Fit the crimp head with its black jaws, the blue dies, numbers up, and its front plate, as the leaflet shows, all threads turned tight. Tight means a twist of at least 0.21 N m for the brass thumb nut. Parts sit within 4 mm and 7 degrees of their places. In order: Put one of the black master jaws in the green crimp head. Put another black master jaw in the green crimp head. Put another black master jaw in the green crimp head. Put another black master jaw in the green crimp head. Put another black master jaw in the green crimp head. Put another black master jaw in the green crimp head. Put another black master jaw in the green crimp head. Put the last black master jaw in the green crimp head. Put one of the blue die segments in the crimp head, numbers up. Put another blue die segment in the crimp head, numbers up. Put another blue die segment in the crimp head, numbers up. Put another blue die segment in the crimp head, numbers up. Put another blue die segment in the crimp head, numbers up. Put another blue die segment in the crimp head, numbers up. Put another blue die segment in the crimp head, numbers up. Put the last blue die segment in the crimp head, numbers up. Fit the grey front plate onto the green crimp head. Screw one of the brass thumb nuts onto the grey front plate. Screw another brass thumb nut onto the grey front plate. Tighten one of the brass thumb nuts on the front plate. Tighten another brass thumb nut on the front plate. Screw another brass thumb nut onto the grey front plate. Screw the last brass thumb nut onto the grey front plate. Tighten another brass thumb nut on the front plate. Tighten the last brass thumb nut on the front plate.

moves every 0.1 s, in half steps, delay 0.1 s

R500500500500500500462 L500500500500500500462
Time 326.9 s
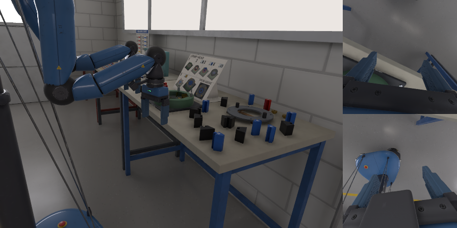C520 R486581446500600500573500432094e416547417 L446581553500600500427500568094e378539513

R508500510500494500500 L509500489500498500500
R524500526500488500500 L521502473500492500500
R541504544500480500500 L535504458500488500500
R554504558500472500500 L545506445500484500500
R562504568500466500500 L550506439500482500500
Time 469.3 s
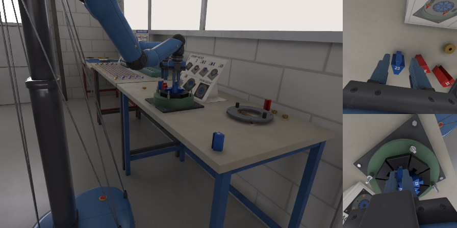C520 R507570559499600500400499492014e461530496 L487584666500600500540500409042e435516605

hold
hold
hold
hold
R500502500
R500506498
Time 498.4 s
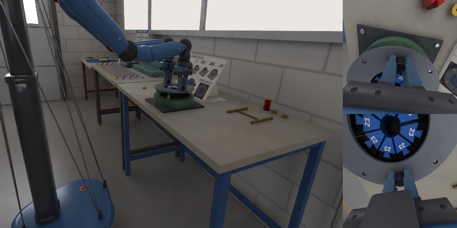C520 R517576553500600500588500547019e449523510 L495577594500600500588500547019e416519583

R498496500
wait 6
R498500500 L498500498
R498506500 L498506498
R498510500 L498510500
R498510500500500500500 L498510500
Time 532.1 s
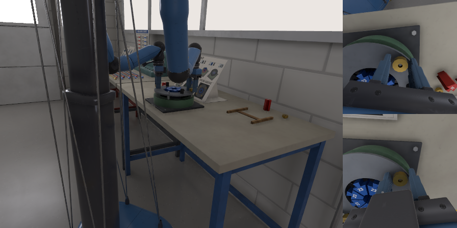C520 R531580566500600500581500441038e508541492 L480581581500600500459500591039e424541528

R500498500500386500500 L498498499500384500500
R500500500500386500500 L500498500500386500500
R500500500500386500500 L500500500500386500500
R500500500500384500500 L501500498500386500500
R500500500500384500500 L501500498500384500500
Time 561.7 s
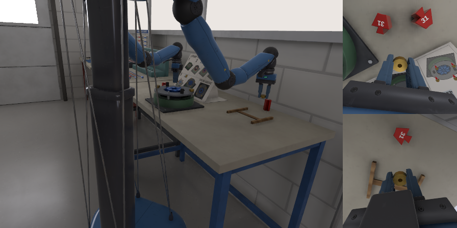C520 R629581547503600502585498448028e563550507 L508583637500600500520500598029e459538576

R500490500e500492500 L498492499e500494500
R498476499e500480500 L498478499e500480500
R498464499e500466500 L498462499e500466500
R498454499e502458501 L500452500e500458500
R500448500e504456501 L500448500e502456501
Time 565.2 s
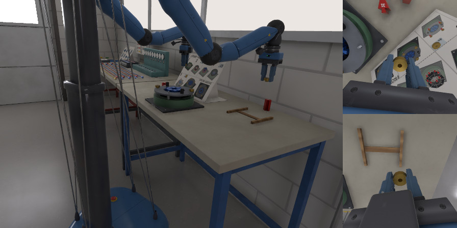C520 R615551514504600501569498428028e540520493 L522553633500600500545500589029e458508587

hold
hold
hold
R480514504500482500500 L499502489500472500500
R453530514498460499500 L494506481500442500500
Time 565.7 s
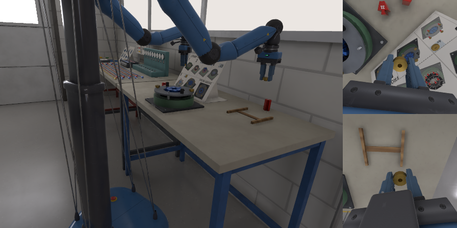C520 R614551514504600501570498429028e539522494 L521553633500600500542500591029e457509587

R425540524499438497500 L489510475500420500500
R404542529499420497500 L489514471500402500500
R388544532496406499500 L492516468500394500500
R379544534496396499500 L492520466500392500500
R377538535496394499500 L492522466500394500500
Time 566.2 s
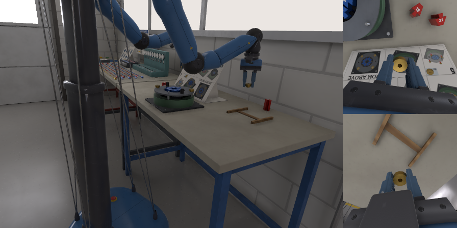C520 R589563522505600501600495494028e515535492 L519557626500600500458500591029e454515581

R376532537496392501500 L493522464500394500500
R376524537496392501500 L492524466500392500500
R376516537498392499500 L492526468500392500500
R376510537498392499500 L492526468500392500500
R376508537498392499500 L492526466500392500500
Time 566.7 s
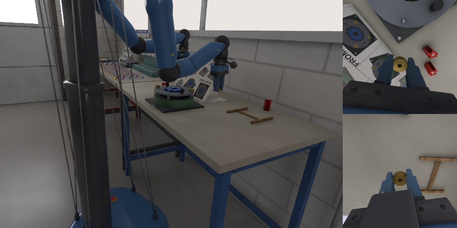C520 R555570532504600502555496583028e492541484 L517564616500600500401500510029e450521575

R376506537498392499500 L492524466500392500500
R376504537498392499500 L492522466500392500500
R375504539497392501500 L492522466500392500500
R378504537497394503500 L494520468500394500500
R387508534497402503500 L494518468500392500500
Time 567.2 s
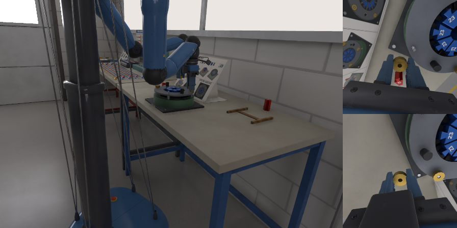C520 R520572542503600503455499589028e483541474 L515571607500600500441500419029e446526569

R401512532497414503500 L494516468500396500500
R422512525495432503500 L492512472500412500500
R444510517497452503500 L494508479500432500500
R471506511499474502500 L497506489500462500500
R492502506 L501500496
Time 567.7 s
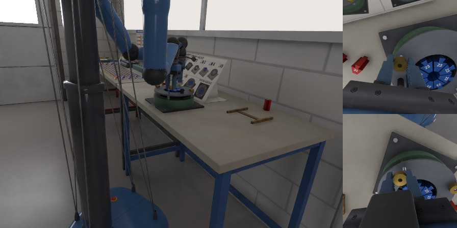C520 R498574548500600500410500543028e484541474 L514575599500600500518500402029e442529566

L500498500500498500500
R500500500 L500498500
hold
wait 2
R499500502
L497498501
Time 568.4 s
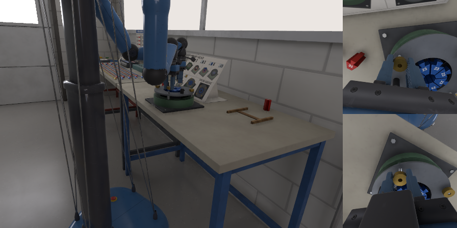C520 R498575549500600500409500542028e484541474 L514575599500600500520500402029e442529566

R497498501
hold
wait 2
R501500498 L501500498
R501504498 L501504498
R499506497 L499506497
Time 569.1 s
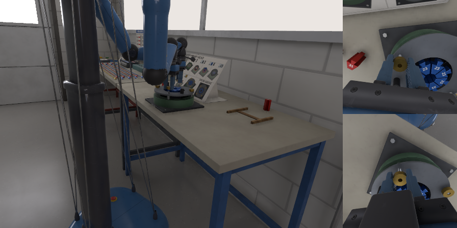C520 R498575549500600500409500542028e484541474 L513575599500600500520500402029e442529566

R499508497 L499508497
R501508498 L500508500
R500508500 L498508499
R498508499 L498508499
R500510500 L500510500
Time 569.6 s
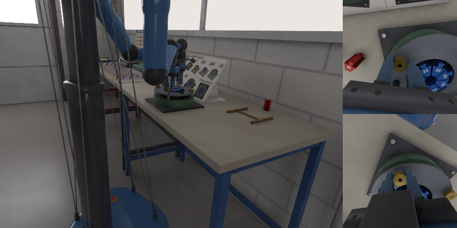C520 R498577548500600500409500542028e484541473 L513577599500600500520500402029e442529565

R500510500 L500510500
R500508500 L500508500
R500506500 L500506500
hold
hold
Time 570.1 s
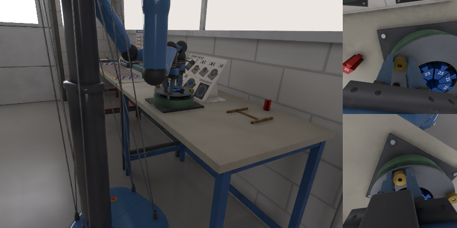C520 R498579548500600500409500542027e484541472 L513579599500600500520500402029e442529565

R498500499500550500500 L501500498500550500500
R498500499500600500500 L501500498500598500500
R498500499499614502500 L501500498500614500500
R498500499500614500500 L500500500500616500500
R498500499500616500500 L500500500498618499500
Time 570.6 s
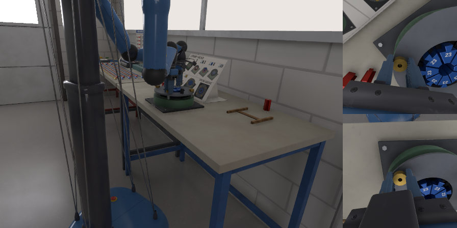C520 R498579548500600500459500591027e484541472 L513579599500600500452500412029e442529565

R498500499500616500500 L500500500498616499500
R498500499500616500500 L500500500500616500500
R498500499500616500500 L500500500500616500500
R498502499500616500500 L500500500498616499500
R498502499502616501500 L502500501500616500500
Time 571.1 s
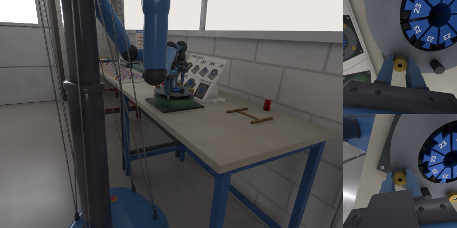C520 R498580548500600500564500577027e484541473 L513579599500600500400500505029e441529565

R498502499500616500500 L502500501500616500500
R498502499500616500500 L502500501498616499500
R498502499500616500500 L502500501500616500500
R498502499500616500500 L503500499501616498500
R498502499500616500500 L503500499499616497500
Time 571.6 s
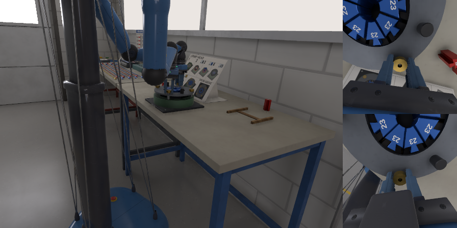C520 R498580548500600500597500477027e484541472 L513580599500600500461500592029e441529565

R498502499500616500500 L503500499498616499500
R498502499500616500500 L503500499500616500500
R498502499500616500500 L503500499498616499500
R498502499500616500500 L503500499498616499500
R498502499500616500500 L503500499500616500500
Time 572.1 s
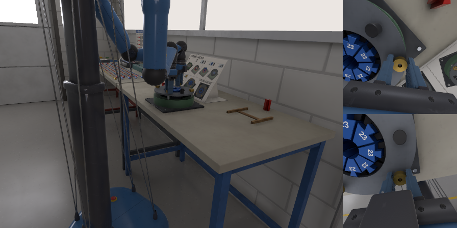C520 R498580548500600500522500402027e484541472 L513580599500600500565500576029e442529565

R498502499500616500500 L503500499498616499500
R498502499500616500500 L501500498498616499500
R498502499500616500500 L501500498500616500500
R498502499500616500500 L501500498500616500500
R498502499500616500500 L501500498498616499500
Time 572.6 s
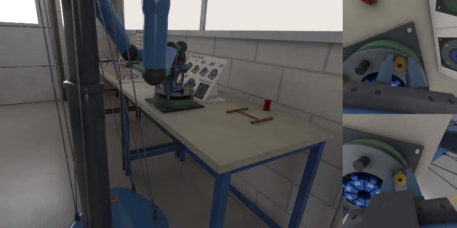C520 R498580548500600500422500438027e484541472 L513580599500600500597500475029e442529565

R498502499500606500511 L501502498498608499510
R498502499500566500500 L501502498500566500509
L501500498500522500500
L501500498498504499500
R500500500500500500500
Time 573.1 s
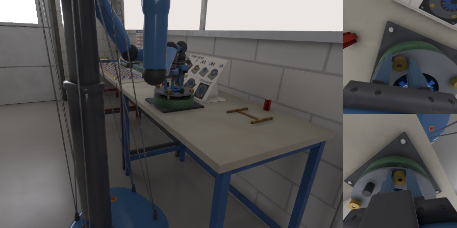C520 R498580548500600500400500496038e484541472 L513580599500600500563500422038e442529565

hold
hold
L500500500
R500500500
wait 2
R500500500500450500500 L500500500500450500500
R500500500500402500500 L500500500500402500500
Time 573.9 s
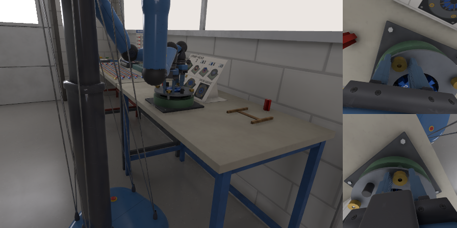C520 R498580548500600500402500480038e484541472 L513580599500600500574500433038e442529565

R498500499500388500500 L498500499502388501500
R498500499500386500500 L498500499502386501500
R500500500500384500500 L500500500500384500500
R500498500500384500500 L500498500500384500500
R500498500500386500500 L500498500500386500500
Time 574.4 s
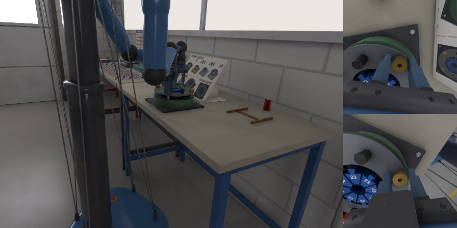C520 R498580548500600500473500404038e484541472 L513580599500600500593500536038e442529565

R500500500500386500500 L500500500500386500500
R500500500500384500500 L500500500500384500500
R501500498500384500500 L500500500500386500500
R501500498500386500500 L500500500500386500500
R500500500500386500500 L500500500500384500500
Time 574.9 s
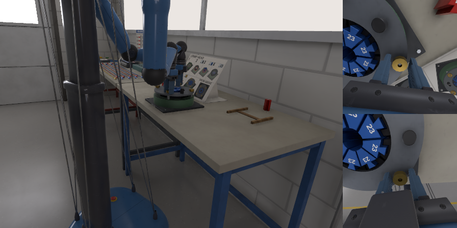C520 R498580548500600500574500433038e483541472 L513580599500600500510500600038e441529565

R499498502500386500500 L500498500500384500500
R500498500500386500500 L500498500500386500500
R500500500500384500500 L500500500500386500500
R498500499500384500500 L498500499500386500500
R500500500500386500500 L498500499500386500500
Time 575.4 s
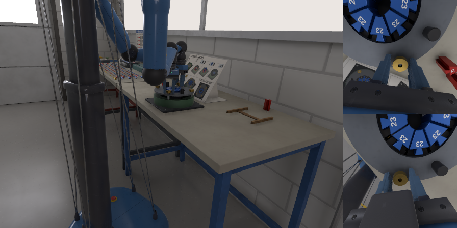C520 R498580548500600500589500546038e484541472 L513580599500600500410500544038e442529565

R500500500500386500500 L500500500500384500500
R500500500500386500500 L500500500500384500500
R500500500501386498500 L500500500500386500500
R500500500501384498500 L501500498500386500500
R498498499500384500500 L501498498500386500500
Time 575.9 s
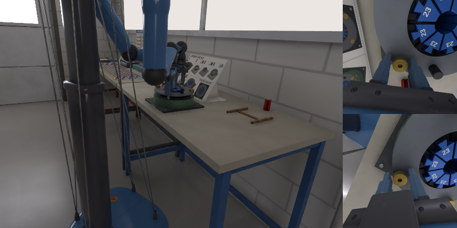C520 R498580549500600500509500600038e484541472 L513580599500600500415500448038e442529565

R498498499500386500500 L500498500500386500500
R500500500500386500500 L500500500500384500500
R501500498500384500500 L500500500500384500500
R500500500500392500480 L500500500500394500480
R500500500500436500500 L498500499500434500500
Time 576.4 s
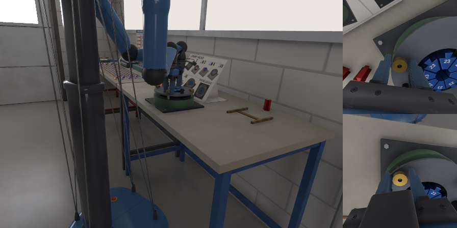C520 R498580548500600500416500555038e484541472 L513580599500600499506499400038e442529565

R500500500500478500500
L500498500
hold
hold
hold
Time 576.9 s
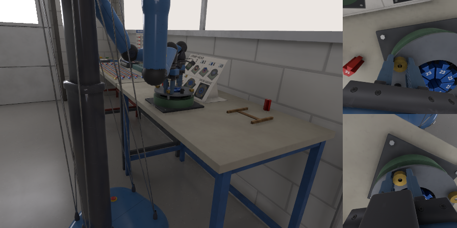C520 R498580548500600500411500546029e484541472 L513580599500600500515500401028e442529565

hold
R498498499500550500500 L501498498500548500500
R498498499500598500500 L501498498500598500500
R498498499500614500500 L501498498501614498500
R498498499500616500500 L500498500501616498500
R498498499500616500500 L500498500500616500500
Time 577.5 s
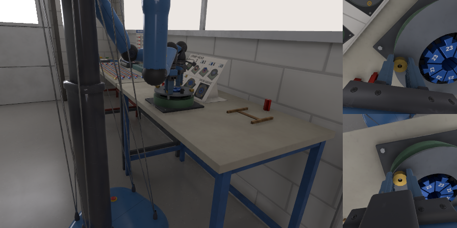C520 R498580548500600500472500596029e484541472 L513580599500600500439500421027e441529565

R498500499500616500500 L500498500500616500500
R498500499500616500500 L500498500500616500500
R498500499500616500500 L500498500500616500500
R498500499500614500500 L500498500500614500500
R498500499500614500500 L502498501500614500500
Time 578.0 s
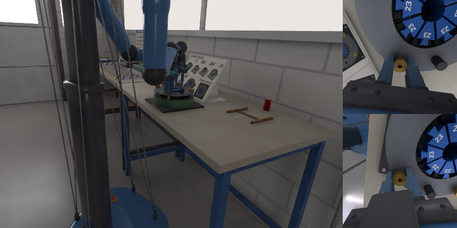C520 R498580548500600500574500567029e484541472 L513580599500600500402500519027e441529565

R498500499500616500500 L502498501500616500500
R498500499500616500500 L502498501500616500500
R498500499500614500500 L502498501498614499500
R498500499500614500500 L502498501498614499500
R498500499500614500500 L503498499500616500500
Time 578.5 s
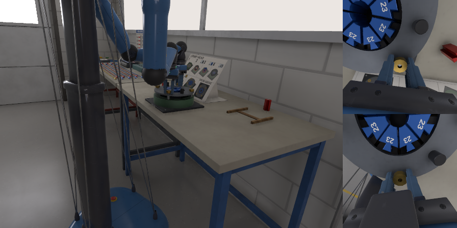C520 R498580548500600500593500464029e484541472 L513580599500600500473500596027e441529565

R498500499500616500500 L503498499500616500500
R498500499500616500500 L503498499498616499500
R498500499500614500500 L503498499498614499500
R498500499500614500500 L503498499498614499500
R498500499500616500500 L503498499498616499500
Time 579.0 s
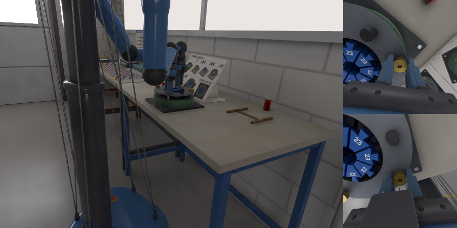C520 R498580548500600500509500400029e484541472 L513580599500600500574500567027e441529565

R498500499500616500500 L503498497498616499500
R498500499500614500500 L503498497500614500500
R498500499500614500500 L501498496500614500500
R498500499500614500500 L501498496498616499500
R498500499500614500500 L501498496498616499500
